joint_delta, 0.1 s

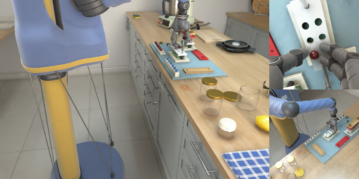R joints 110 17 -119 104 -63 13 31, 732 0 1013, 1 0 -100, -81 59 0, 20, tips 0 -22 177, 15 19 178, -15 21 179. Torso joints 777. Base. Camera -199 -1279 1518, 37 80 -48, 91 -42 0

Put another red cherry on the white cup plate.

R511500499504501509503501t500501500i500502500m500501500 B500500500
